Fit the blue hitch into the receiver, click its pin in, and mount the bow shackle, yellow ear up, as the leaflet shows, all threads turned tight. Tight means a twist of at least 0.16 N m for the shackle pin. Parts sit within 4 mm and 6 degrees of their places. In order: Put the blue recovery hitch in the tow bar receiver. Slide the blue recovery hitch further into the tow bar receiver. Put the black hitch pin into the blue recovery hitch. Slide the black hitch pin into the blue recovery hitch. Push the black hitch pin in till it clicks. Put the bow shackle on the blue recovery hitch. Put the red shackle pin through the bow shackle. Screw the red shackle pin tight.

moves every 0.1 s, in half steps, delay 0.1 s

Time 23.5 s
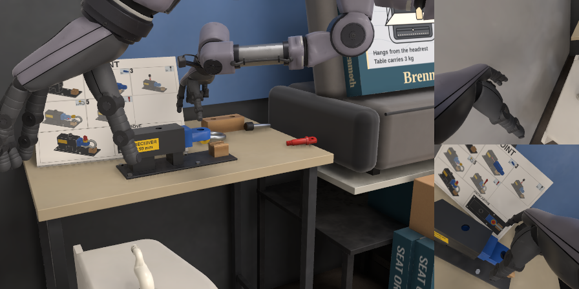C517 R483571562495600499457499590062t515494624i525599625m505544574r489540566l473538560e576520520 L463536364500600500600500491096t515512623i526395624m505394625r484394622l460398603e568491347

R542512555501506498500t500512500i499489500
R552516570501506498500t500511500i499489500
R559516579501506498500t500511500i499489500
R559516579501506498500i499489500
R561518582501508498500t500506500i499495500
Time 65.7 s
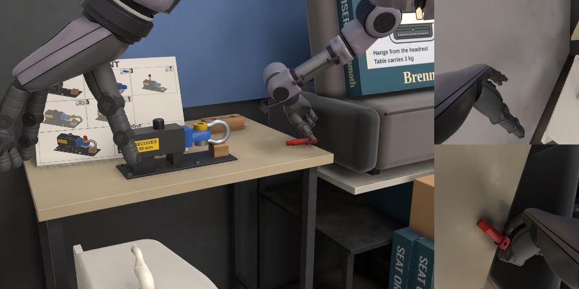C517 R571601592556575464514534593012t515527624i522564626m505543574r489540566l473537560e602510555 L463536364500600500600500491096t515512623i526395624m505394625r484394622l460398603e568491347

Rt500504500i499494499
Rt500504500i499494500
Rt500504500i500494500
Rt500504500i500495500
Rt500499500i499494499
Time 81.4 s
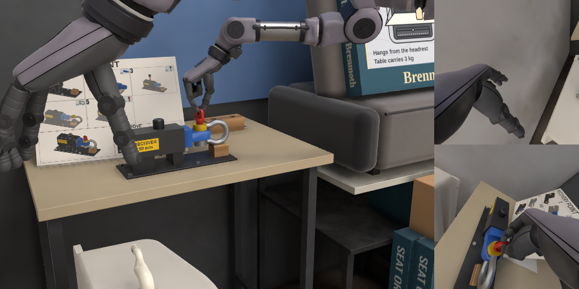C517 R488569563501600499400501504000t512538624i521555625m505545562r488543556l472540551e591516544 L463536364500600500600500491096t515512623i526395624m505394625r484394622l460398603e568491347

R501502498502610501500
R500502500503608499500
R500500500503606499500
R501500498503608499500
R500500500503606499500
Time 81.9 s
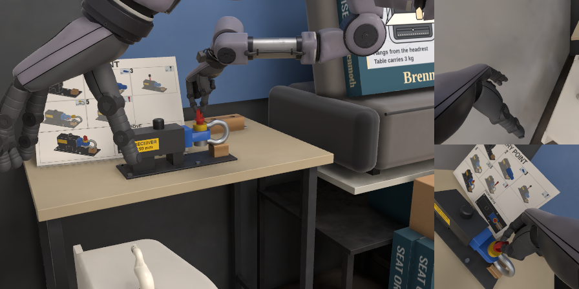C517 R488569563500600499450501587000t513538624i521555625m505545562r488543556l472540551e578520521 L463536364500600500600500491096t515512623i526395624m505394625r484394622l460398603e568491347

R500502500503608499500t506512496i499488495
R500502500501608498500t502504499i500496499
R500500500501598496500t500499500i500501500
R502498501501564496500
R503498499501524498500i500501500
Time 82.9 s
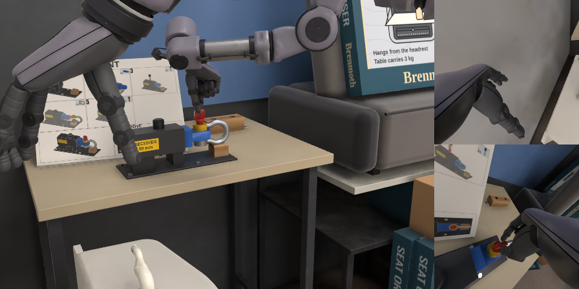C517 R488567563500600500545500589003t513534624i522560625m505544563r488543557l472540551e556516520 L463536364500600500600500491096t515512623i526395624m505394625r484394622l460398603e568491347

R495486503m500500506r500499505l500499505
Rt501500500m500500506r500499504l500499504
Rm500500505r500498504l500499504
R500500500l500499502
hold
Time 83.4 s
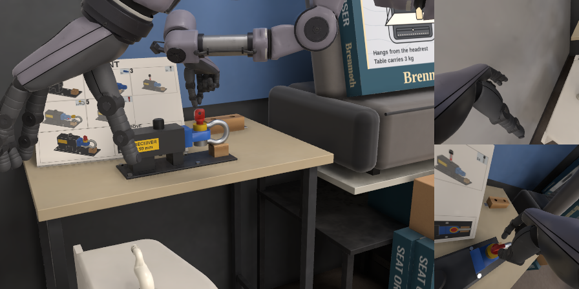C517 R487564563500600500545500589011t515528624i522565625m505543573r489540565l473538559e555516520 L463536364500600500600500491096t515512623i526395624m505394625r484394622l460398603e568491347

Rm500500501
Rt500496501i501506502m500500505
Rt500484503i502519503m500505523
Rt500470501i503532501m500527543
Rt500466498i503533497m500552545
Rt500474496i502523496m500553528
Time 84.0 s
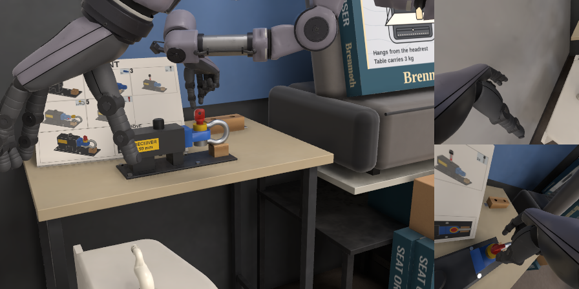C517 R487564564500600500545500589037t515514627i524583629m505548597r489540566l473538559e555516520 L463536364500600500600500491096t515512623i526395624m505394625r484394622l460398603e568491347

Rm500539509
Rm500519501
Rm500508500
hold
R500500500500498500500t500505501i500497501m500500499
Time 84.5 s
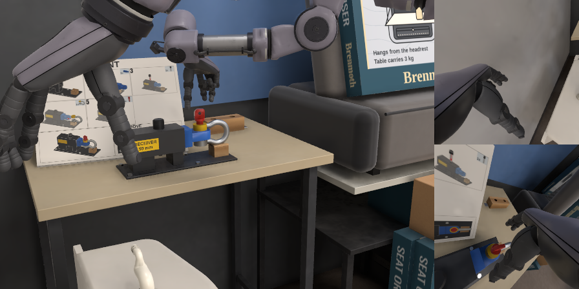C517 R487564564500600500545500589096t515488623i526606624m505606626r489540566l473538559e555516520 L463536364500600500600500491096t515512623i526395624m505394625r484394622l460398603e568491347

R500500500500468500500t500509501i499494501m500496499
R499500497500426500500t500512501i499491501m500493500
R501502496500400500500t500512500i499490500m500490500
R501500496500394500500t500511500i499490500m500489500
R501498498499394502500t500511500i499489500m500489500
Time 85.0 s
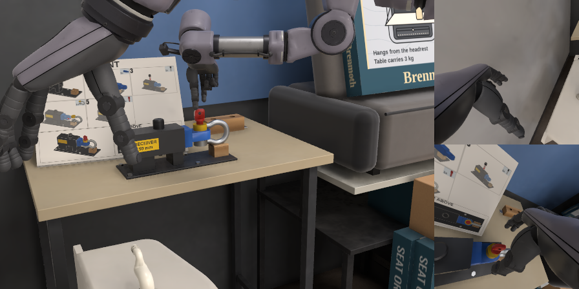C517 R487564563501600499490501599079t515502624i525594626m505597625r489540566l473538559e571519519 L463536364500600500600500491096t515512623i526395624m505394625r484394622l460398603e568491347

R503498499499392502500t500511500i499489500m500489500
R504500499499394502500t500512500i499489500m500489500
R503498499499392502500t500512500i499489500m500489500
R503498499499394504500t500510500i499489500m500489500
R503498499499392504500t500509500i499489500m500489500
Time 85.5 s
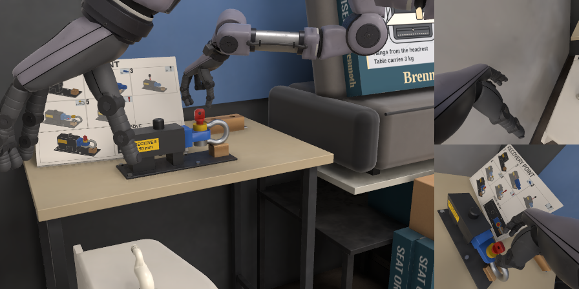C517 R488564562501600500411501545045t515519624i523577626m505580625r489540566l473538559e589518536 L463536364500600500600500491096t515512623i526395624m505394625r484394622l460398603e568491347

R504498501497394501500t500508500i499489500m500488500
R502498501497394501500t500509500i499492500m500488500
R501498503497394501500t500507500i499494500m500490500
R501498503498392499500t500503500i500495500m500495500
R501496503498394499500t500499500i500498500m500499500
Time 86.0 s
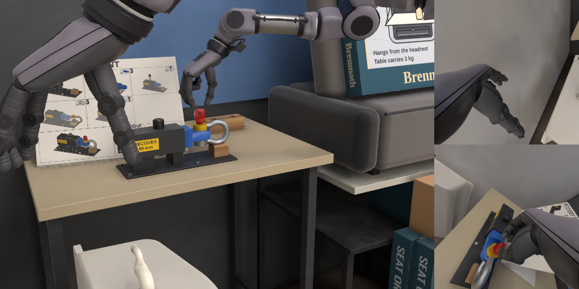C517 R489565563500600501414501449018t515531624i522564626m505563625r489540566l473538559e585509564 L463537364500600500600500491096t515512623i526395624m505394625r484394622l460398603e568491347

R501496503496394499500t501507498i500494498m500496498r500500499l500500499
R501498503496392499500t500501500i500499500m500499500r500500501l500500501
R499498502498396499500t500503499i500498499m500498499r500501500l500500501
R498502499498424499500t501507498i500496499m500496499r500501498l500500498
R501508498499468497500t500499501i500501500m500500501r500501500l500500499
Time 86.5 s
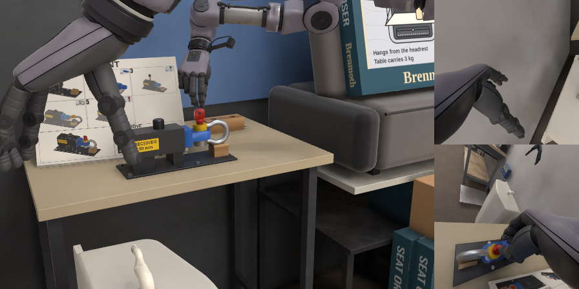C517 R489565563499600501487501401012t515533624i522560625m505561625r489540566l473538560e565508564 L463537364500600500600500491096t515512623i526395624m505394625r484394622l460398603e568491347

Rt500502500i500499500m500499500
R501504498t499495502i500503501m500502501r500499502l500500501
R498512499500500500500t500501501i500498501m500497501l500500501
R500528500t500499500i500501500m500501500
R500526500500530500500t501512496i500494498m500494498r500500498l500500499
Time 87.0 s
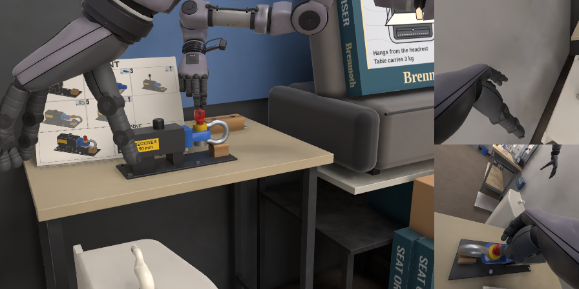C517 R489567563500600500501500400011t515534624i522560625m505560625r489540566l473538559e560508562 L463536364500600500600500491096t515512623i526395624m505394625r484394622l460398603e568491347

R499512496500574500500t501511497i500496499m500496498r500500497l500500498
R503504497500600500500t501512497i500496499m500495498
R502502494500606500500t501510497i500497499m500495498r500500497l500500498
R499502496499604502500t501511497i500495498m500493497l500500498
R499502496499604502500t502511496m500492497r500501498
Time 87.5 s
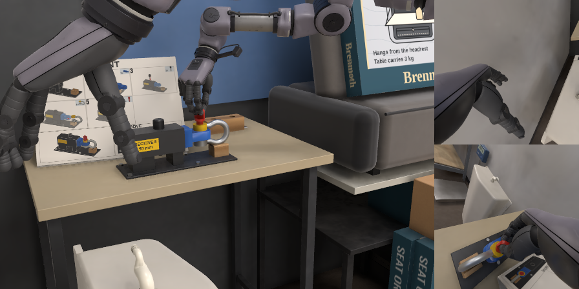C517 R489570563501600501432501427005t515537624i521556624m505559625r489540563l473538557e582510562 L463536364500600500600500491096t515512623i526395624m505394625r484394622l460398603e568491347

R499502496499604502500t502512496i500494498r500501498l500501498
R499502496501604503500t502513495m500491496r500501498
R499502497501604503500t502515495i499493498m500491496r500501498l500501498
R499502497502604501500i499492497m500490495r500501498
R498502499502604501500t502516494r500501498l500501498
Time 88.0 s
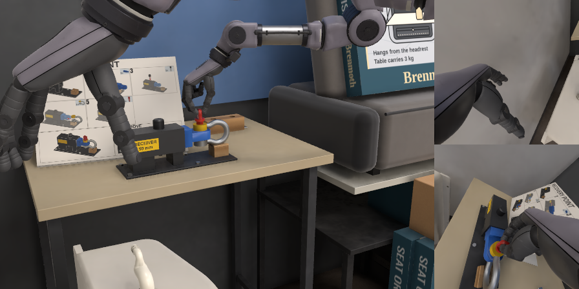C517 R488570562500600499401500515004t515538623i521556625m505558625r488541560l473539554e590517539 L463536364500600500600500491096t515512623i526395624m505394625r484394622l460398603e568491347

R498502499502604501500t502517493i499491496m500489495
R500502500503604499500t502518493i499490496r500501498l500501498
R500502500503606499500t502516494i499491497m500490496
R499502502503608499500t501507498i500496499m500495498r500500499l500500499
R499502502501606498500t500499500i500501500m500501500r500499501l500500501
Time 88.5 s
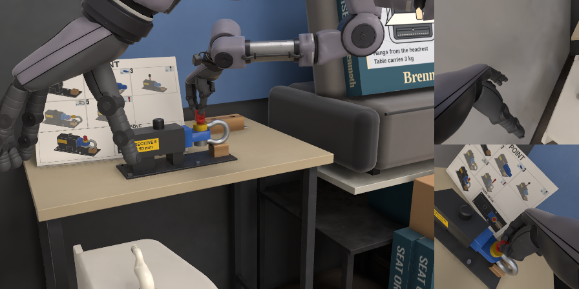C517 R487570563500600499457500590004t515538623i521556625m505558625r488543557l472540552e575520520 L463536364500600500600500491096t515512623i526395624m505394625r484394622l460398603e568491347

R502490501501576498500
R503474499i500501500
R503474499502476501500t500500499i500501500m500500499
R501488498500428500500t500498500i500502500m500501499
R503500499501402498500t500495500i500505500m500504500r500499503l500499503
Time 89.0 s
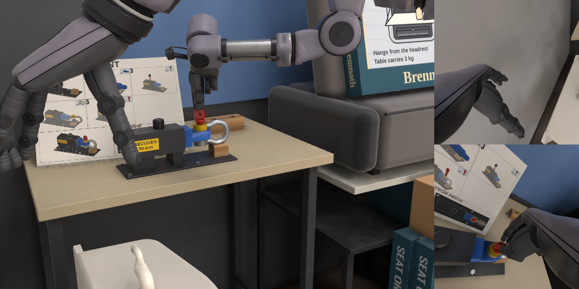C517 R487566563500600500490500599007t515536623i521557625m505560625r488542558l472540553e569519518 L463536364500600500600500491096t515512623i526395624m505394625r484394622l460398603e568491347

R502500501500396500500t500495501i500505501r500499505l500499504
R503498499499396502500t500496501i500504501r500499506l500499504
R503498499499396502500r500499505l500499504
R503498499499396502500i500501500
R502498501497396501500t500499500l500499502
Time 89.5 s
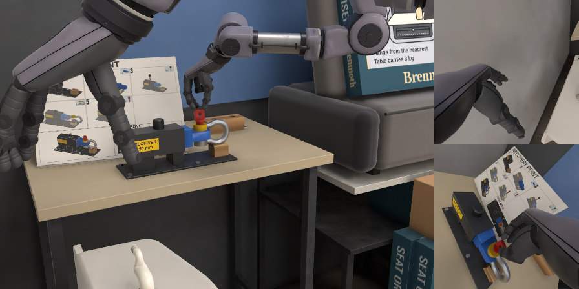C517 R488566562501600501409501541018t515530624i522563626m505563625r489540565l473538558e590518537 L463536364500600500600500491096t515512623i526395624m505394625r484394622l460398603e568491347

R504498501497396501500r500500501
R504498501497394501500
R502498501497396501500
R501498503496394501500
R501496504496396499500
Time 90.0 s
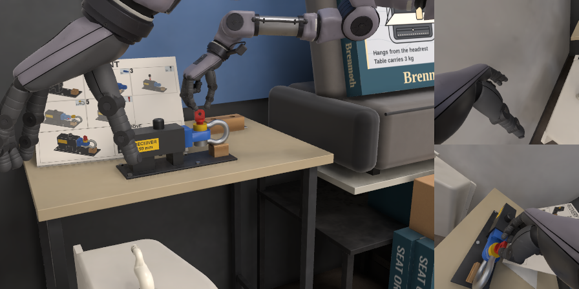C517 R489567562500600502411501455019t515530624i522564625m505564625r489540566l473538559e588511559 L463536364500600500600500491096t515512623i526395624m505394625r484394622l460398603e568491347

R501496504498396499500t500501500i500499500
R499498502498394499500t501502500
R499498502498398499500t501508498i500496499m500497499r500500499
R499496502496426499500t500502500i500499500m500499500r500500501
R499498502499468497500t500503499i500498499m500499500r500500499
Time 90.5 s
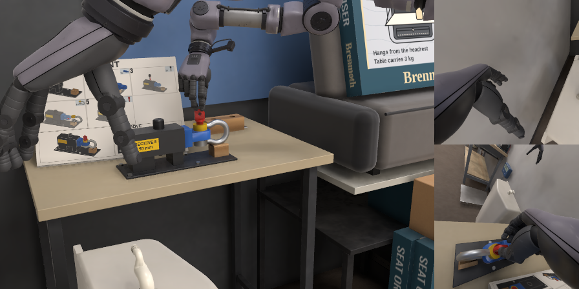C517 R489566563499600501487501401016t515532624i522562625m505563625r489540566l473538559e565508563 L463536364500600500600500491096t515512623i526395624m505394625r484394622l460398603e568491347

R502500501t500497501i500501500m500502501r500500501
Rt500499500m500501500
Rt500498501i500502501m500501501
R500512500t500502500i500498500m500496500
R500528500t500504500i500496500
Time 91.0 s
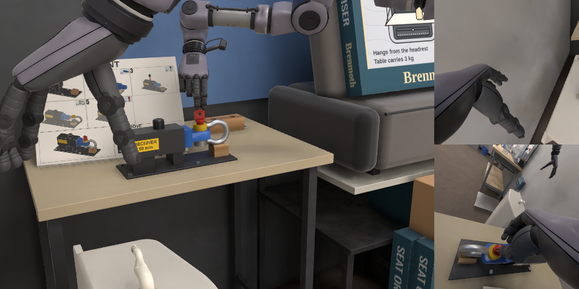C517 R489566563500600500501500400015t515532624i522562625m505563625r489540567l473538559e560508561 L463536364500600500600500491096t515512623i526395624m505394625r484394622l460398603e568491347

R500526500500530500500t500505500i500495500m500495500
R499512497500574500500t500502500i500499500m500499500
R503504497500598500500t502514495i500496498m500494497r500500498l500500499
R501500496499604502500t504525489i499491495m500488493r500500497l500500497
R499500496499604502500t504526489i499490496m500486493
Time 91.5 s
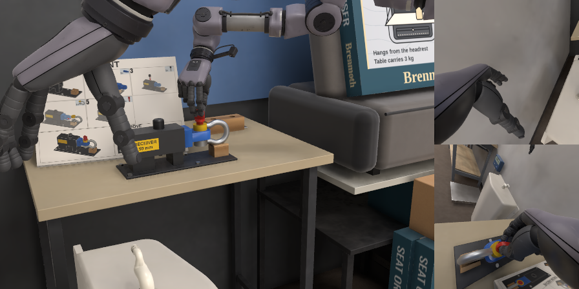C517 R489571563501600501448501414007t515537624i521557624m505560625r489540566l473538559e577509564 L463537364500600500600500491096t515512623i526395624m505394625r484394622l460398603e568491347

R497500495499604502500t503524489i499489496m500486493r500500497
R497498497499602502500t503527487i499487495m500485493r500500497l500500498
R497498497501606503500t503526487m500486493l500500498
R497498497501606503500t503526488m500485493r500500497l500500498
R497498497502604501500t503524489m500486493l500501498
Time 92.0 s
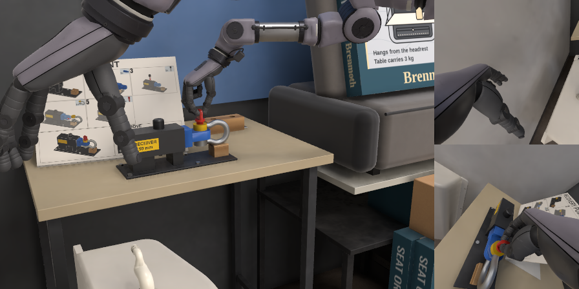C517 R488571562501600499400501495004t515539623i521556624m505558624r489540561l473538555e591516545 L463536364500600500600500491096t515512623i526395624m505394625r484394622l460398603e568491347

R496498499502606501500t503523490i499488496m500487494r500501497l500501498
R496498501502606501500t503521491i499489496r500501497l500501498
R497500501503606499500t502520492i499490497m500488495l500501498
R497500501503606499500t502517493i499491496m500490495r500501498
R497500501503606499500t501508497i500496498m500495498r500500501l500501500
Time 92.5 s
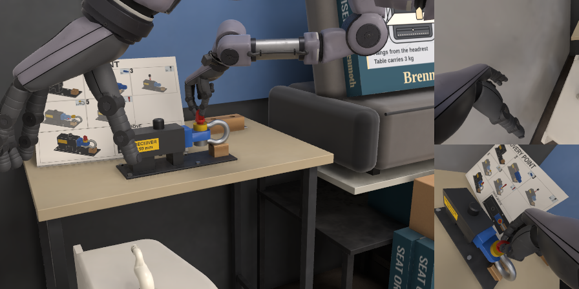C517 R487571562500600498441501581004t515538623i521556624m505558625r488541557l473539552e580520522 L463536364500600500600500491096t515512623i526395624m505394625r484394622l460398603e568491347

R499498502503604499500t500501500i500501500m500501500l500499501
R500486500503574499500t500500499
R500472500t500500499i500501501m500501500
R502474501501476498500t500500499i500501500m500500499
R501488498501428498500t500499500i500502500m500501499
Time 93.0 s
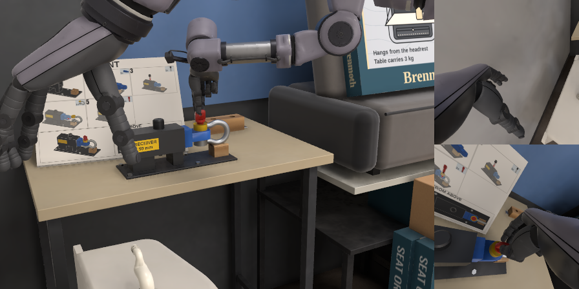C517 R487567563500600500495500600007t515537623i521557625m505560625r488541558l473538553e569519518 L463536364500600500600500491096t515512623i526395624m505394625r484394622l460398603e568491347

R503500497500404500500t500494501i500505500m500504500r500499503l500500503
R503500499499398502500m500503500r500499505l500499505
R502498501499394502500t500495501i500504501m500502501r500499506
R503500499499394502500r500500505l500500504
R503500499499394502500i500502500
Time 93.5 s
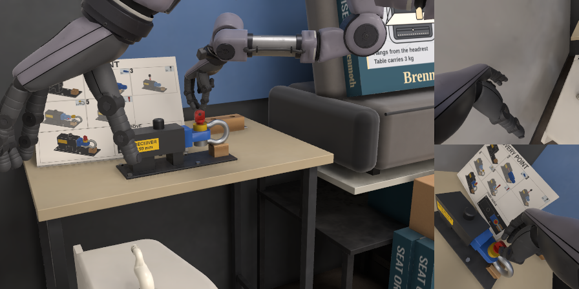C517 R488567562501600500418501558017t515531624i522563625m505564625r489540564l473537557e588519531 L463536364500600500600500491096t515512623i526395624m505394625r484394622l460398603e568491347

R504498501499396502500i500501500
R504498501497396501500l500500501
R502498501497396501500
R502498501497398501500
R501498503496396499500
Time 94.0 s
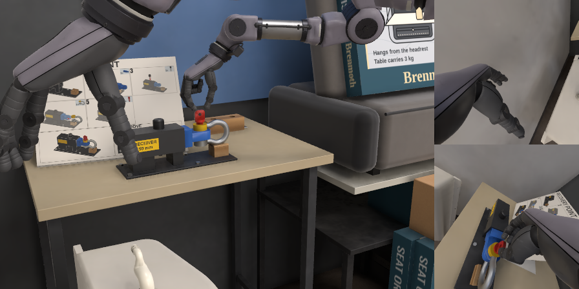C517 R488567562500600501406501465019t515530624i522564625m505564626r489540566l473538559e588511559 L463537364500600500600500491096t515512623i526395624m505394625r484394622l460398603e568491347

R503498505496394499500
R501496504498394499500i500499500m500499500
R501496503498394499500t500504500i500496500m500495500
R499498502498394499500i500495500m500494500
R499510502498426499500t500504500i500495500m500494500
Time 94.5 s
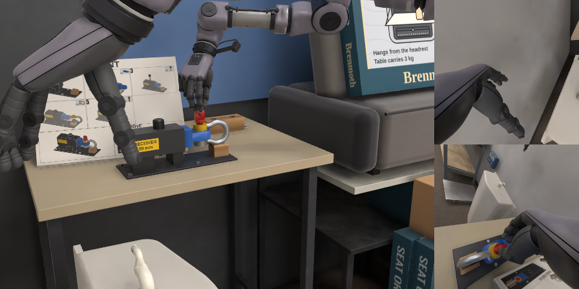C517 R489567563499600501477501403015t515532624i522562625m505561626r489540566l473538560e565508563 L463536364500600500600500491096t515512623i526395624m505394625r484394622l460398603e568491347

R500526500t500504500i500495500
R503526499499524497500t500502500i500499500m500499500
R501512498501574498500t502508498i500497499m500495498r500500499l500500499
R501504498501598498500t502509497i500497498m500495497r500500498l500500498
R501502496500604500500t502511497i500495499m500492497r500500497l500500497
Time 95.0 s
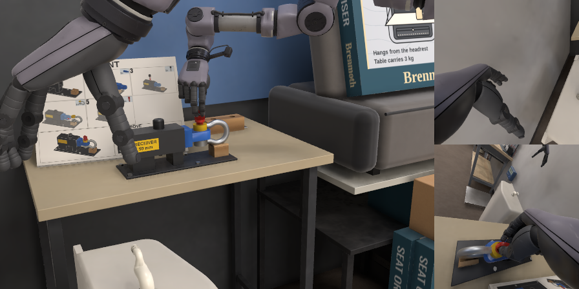C517 R489571563500600501475501403009t514534624i521557625m505559626r489540566l473538559e567509563 L463536364500600500600500491096t515512623i526395624m505394625r484394622l460398603e568491347

R499500496499604502500i500496499m500492497r500500497
R499500496499606502500t501511497i500495499m500491497r500500497l500500498
R499500497499608502500t501512496i500495498m500491496r500500497l500500498
R499500497499606502500t502513496i500494498m500490496l500500498
R499500497501606503500t502514496r500501497l500500498
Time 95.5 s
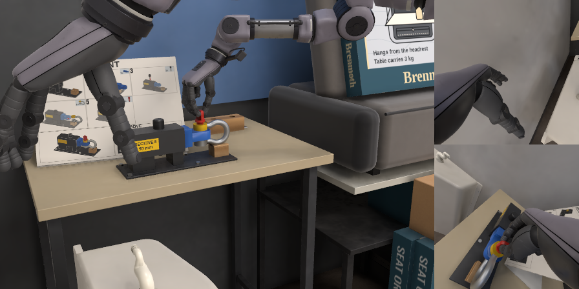C517 R488571562501600500403501475005t515536624i521555625m505557626r489540561l473538555e590514551 L463536364500600500600500491096t515512623i526395624m505394625r484394622l460398603e568491347

R498500499502608501500t502512496m500491496l500501498
R498502499502608501500t501510497i500495499m500493497r500501498l500501498
R498502499502606501500t500508497i500497498m500494497r500501498l500501498
R498502499503604499500t500506498i500498499m500495498l500501498
R498502499503604499500t500505498m500495498r500501499
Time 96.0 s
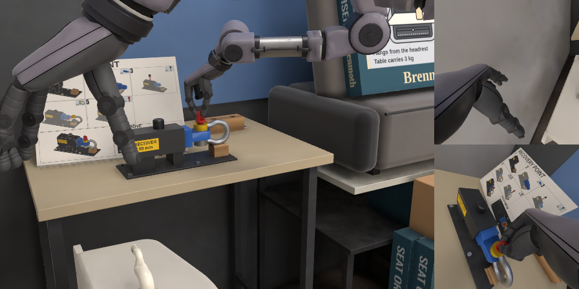C517 R487571562500600499426501567005t515536624i521555625m505557626r488542557l473539552e583520525 L463536364500600500600500491096t515512623i526395624m505394625r484394622l460398603e568491347

R499502502503606499500t500502499i500499500m500498499l500500501
R499500502502606501500t500501500i500500501m500499500r500499501
R500488500502576501500t501500500m500501500r500499501
R500472500t501500500i500501500
R500474500501478498500t501500500i500502500m500500499
